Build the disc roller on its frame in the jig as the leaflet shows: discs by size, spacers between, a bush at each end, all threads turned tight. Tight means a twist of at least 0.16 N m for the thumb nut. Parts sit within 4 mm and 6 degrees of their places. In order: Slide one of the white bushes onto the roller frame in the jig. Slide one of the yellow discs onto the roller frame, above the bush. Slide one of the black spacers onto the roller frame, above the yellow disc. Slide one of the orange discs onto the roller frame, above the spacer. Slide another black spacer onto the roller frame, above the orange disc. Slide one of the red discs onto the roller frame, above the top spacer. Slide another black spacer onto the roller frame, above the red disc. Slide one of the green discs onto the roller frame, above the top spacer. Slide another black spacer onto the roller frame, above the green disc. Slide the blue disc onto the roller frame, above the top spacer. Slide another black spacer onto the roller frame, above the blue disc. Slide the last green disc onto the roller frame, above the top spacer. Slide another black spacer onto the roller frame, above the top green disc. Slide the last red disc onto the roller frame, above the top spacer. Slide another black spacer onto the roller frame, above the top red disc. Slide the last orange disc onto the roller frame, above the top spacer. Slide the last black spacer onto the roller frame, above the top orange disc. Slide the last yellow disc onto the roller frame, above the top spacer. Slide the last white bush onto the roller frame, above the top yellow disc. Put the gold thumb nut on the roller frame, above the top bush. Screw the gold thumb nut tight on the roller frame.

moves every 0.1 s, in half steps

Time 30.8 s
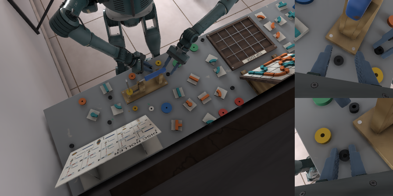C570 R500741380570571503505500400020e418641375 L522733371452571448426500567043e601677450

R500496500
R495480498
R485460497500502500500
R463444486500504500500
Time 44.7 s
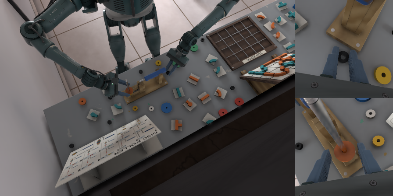C570 R470725340570571503504500400048e373664381 L522738371453571447425500566019e601679450

R416520490 L467418527500476500500e501484497
R406532489 L451414524500470500500e493490470
R408532490 L440418511500468500500e476484429
R423526491 L434426490500466500500
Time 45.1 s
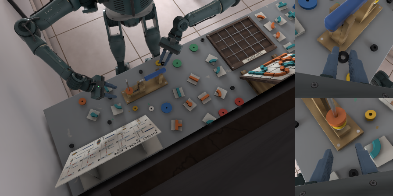C570 R452729338571571503504500400043e363668389 L513720376465571439413500550019e599676443

R440524493 L428434470500464500500
R469512496 L427444453503464501500
L428450441500466500500
L429454434500466500500e394464393
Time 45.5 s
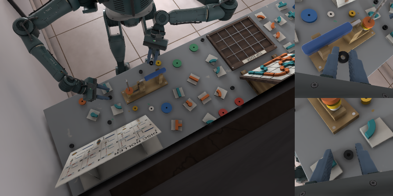C570 R443732338570571503504500400043e360670392 L498708367481571432404500526019e582671417

R500500500 L430456433500466500500
L430454436500464500500
L431454442500464500500
L433456450500464500500
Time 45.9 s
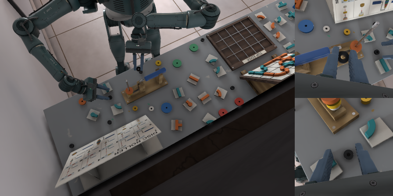C570 R443732338570571503504500400043e360671392 L484698354500571430400500501019e558664401

L435456455500466500500
L448464462498472501500
L461474469498480501500
L479486482498488501500
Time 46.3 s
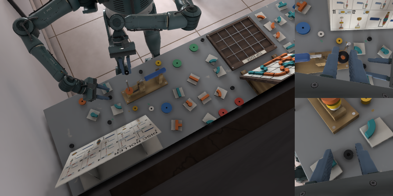C570 R443732338570571503504500400043e360671392 L472691346514571431402500480019e538659396

hold
hold
hold
L501500486
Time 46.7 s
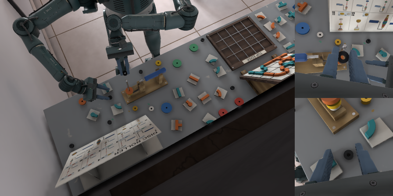C570 R443732338570571503504500400043e360671392 L471690345515571431403499478019e536659396

L506500472
L506502469
L507504474
L502504483
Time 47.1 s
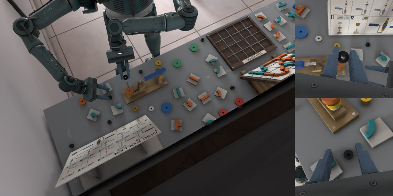C570 R443732338570571503504500400043e360671392 L473690339515571431403499478019e536659395

L501504493
L499512498
L500520500
L500516500
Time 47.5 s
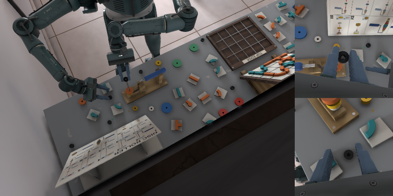C570 R443732338570571503504500400043e360671392 L473693338515571431402499478019e536661395

hold
hold
L500518500
L500536500
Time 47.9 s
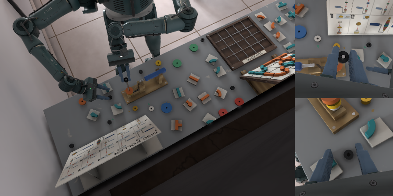C570 R443732338570571503504500400043e360671392 L472695338515571431402499478019e536661395

L500558500
L500570500
L500582500
L500586500
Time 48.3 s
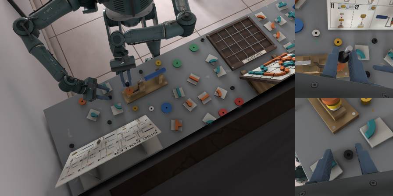C570 R443732338570571503504500400043e360671392 L473709338515571431403500478019e537669394

L501578502
L501564502
L500546500
L500530500
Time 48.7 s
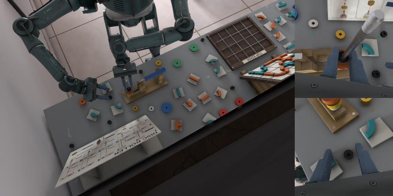C570 R443732338570571503504500400043e360671392 L473722338515570431402499478019e536676394

L498516501
L498506501500500500512
hold
hold
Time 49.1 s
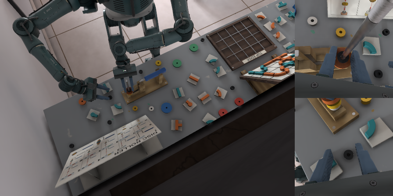C570 R443732338570571503504500400043e360671392 L473725338515570431402500478031e536677394

hold
L500496504
L498486517
L496472536500498500500
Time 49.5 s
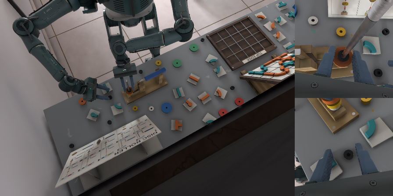C570 R443732338570571503504500400043e360671392 L472723340515571431402500478031e536677394

L505452552500494500500
L522438559502490499535e518462500
L554436551502486499500
L583446533499482498500e559454514
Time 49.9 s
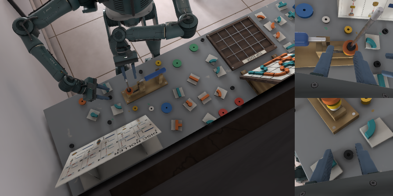C570 R443732338570571503504500400043e360670391 L477712351520571432404500472042e541670395

L602466514500480500500e573450522
L613480499502480499500
L617496490502482499500
L617508486502484499500
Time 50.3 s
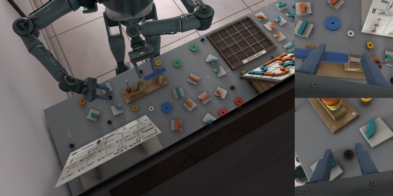C570 R443732338570571503504500400043e360670392 L499707351528571435409500460066e557664400

L613516483500486500500
L612520481500488500500
L611524479499488498500
L610526478499490498500
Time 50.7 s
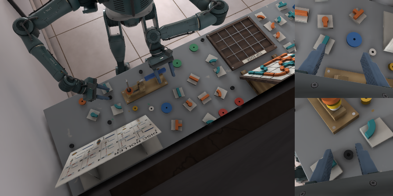C570 R443732338570571503504500400043e360670392 L523711348534571438413500451066e573667409

L609530479500490500500e558510549
L609532479500490500500e549510546
L604530479500490500500e540512542
L606530478500490500500e539514543
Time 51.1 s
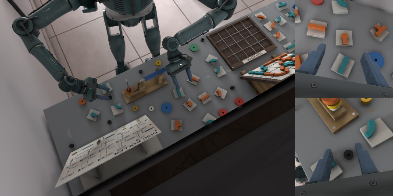C570 R443732338570571503504500400043e360670392 L545717343539571441416500445066e584669419

L609530479500490500500e532512539
L607528480500490500500
L607528480500488500500
L610526478500488500500
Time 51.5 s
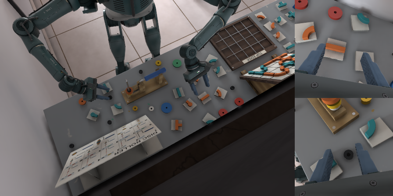C570 R443732338570571503504500400043e360670392 L568724338543571444421500439066e590672427

L608524477499490498500
L607522480499490498500
L607522480500488500500e507506512
L609522479498488501500e503504505
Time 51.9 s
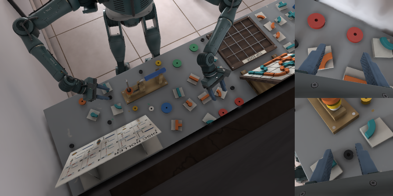C570 R443732338570571503504500400043e360670392 L591728334548571448426500433066e593674430

L607522480498488501500e498506496
L601520481500488500500
L582516484500492500500
L560514486499494498500
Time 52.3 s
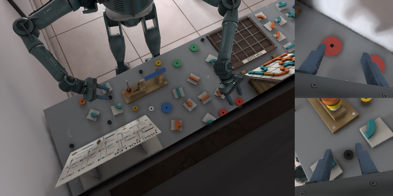C570 R443732338570571503504500400043e360671392 L612733330551571452432500427066e592676429

L532508492
hold
L500500500
hold
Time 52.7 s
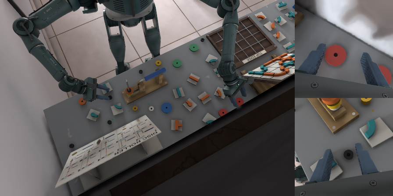C570 R443732338570571503504500400043e360671392 L616734329552570452433500426066e591677428

L503502501
L510508502
L518516504
L518526504
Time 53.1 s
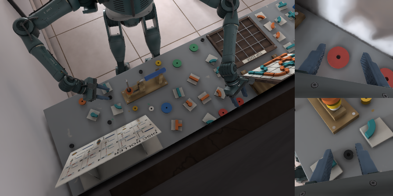C570 R443732338570571503504500400043e360671392 L619736329553570452433500426066e591678428

L514532504500500500493
L505530502
L501522502
hold
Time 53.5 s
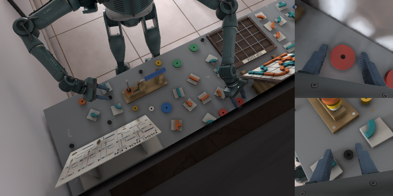C570 R443732338570571503504500400043e360671392 L620742330552570452433500426059e590681428

L500502500
hold
L500500500501500502475
hold
L500500500500500500500
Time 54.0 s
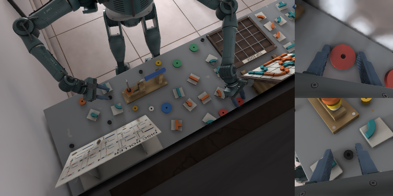C570 R443732338570571503504500400043e360671392 L620742330552571452433500426046e590681428

hold
L500500500
hold
L497488499
L494468501500502500500
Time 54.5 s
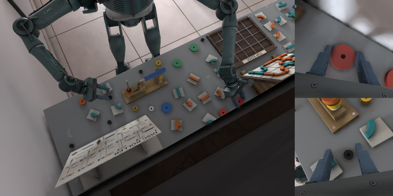C570 R443732338570571503504500400043e360671392 L619741330552571452433500426044e590681428

L475450504500504500500
L447444510500508500500
L422446514500510500500e515468524
L406450518500512500500e512472518
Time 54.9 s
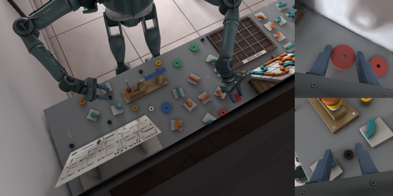C570 R443732338570571503504500400043e360670392 L610730332550570449429500430044e593675432

L399458519500512500500e507476510
L396464517500514500500
L394464518501514502500
L394466518501512502500
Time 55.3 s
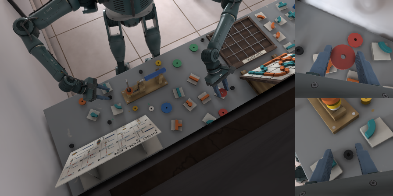C570 R443732338570571503504500400043e360670392 L588722336545570445422500437044e594671433

L392468519500512500500
L391470517502512499500
L393470516502512499500e479478468
L393470516501512502500
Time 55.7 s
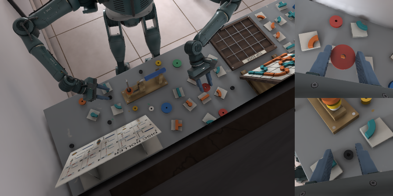C570 R443732338570571503504500400043e360671392 L566715339540570441417500444044e591668429

L394470518501512502500
L392470519500512500500
L394470518500512500500
L394468518500512500500
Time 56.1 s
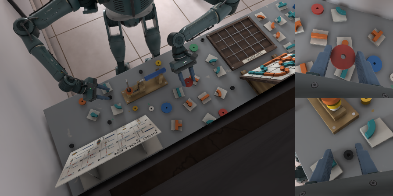C570 R443732338570571503504500400043e360671392 L544709343535570438413500451044e585665421

L394468518500512500500e452476453
L394470518500512500500e448474453
L394470518501512502500
L392470519501514502500
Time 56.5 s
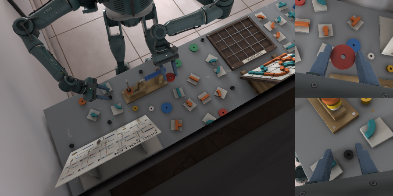C570 R443732338570571503504500400043e360670392 L521702347529571435409500459044e574661411

L393470516500514500500
L394470513500512500500
L392470510500512500500
L390472506500512500500e416478465
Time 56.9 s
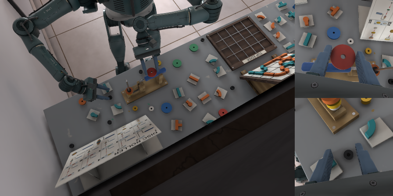C570 R443732338570571503504500400043e360670392 L499696350523571433405500467044e559657402

L391476499500512500500e414478471
L394476493500512500500
L408480488500512500500
L424486486500510500500
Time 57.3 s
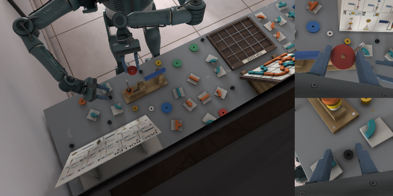C570 R443732338570571503504500400043e360670392 L477691349518571432403501475044e541653397

L450492488
L477496494
L495498498499502503500
hold
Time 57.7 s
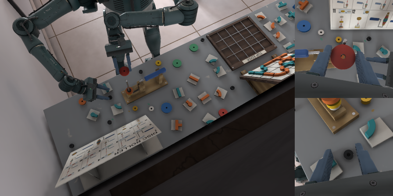C570 R443732338570571503504500400043e360670392 L470690348516571431402500478044e536653397

hold
L506500481
L509500461
L511500456
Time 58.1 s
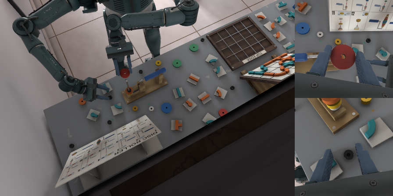C570 R443732338570571503504500400043e360670392 L472690344515571431402500478044e536654397

L506502465
L504504478
L502506487
L500512496
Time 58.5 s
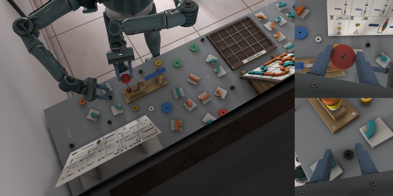C570 R443732338570571503504500400043e360670392 L473690338515571431402500478044e536654396

L500520500
hold
L500506500
L500500500
hold
L500502500
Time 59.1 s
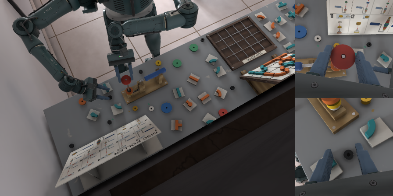C570 R443732338570571503504500400043e360670392 L472693338515571431402500478044e536656396

R504504498 L500516500
R505510497 L500534500
R507516496 L500552500
R507518496 L501566502
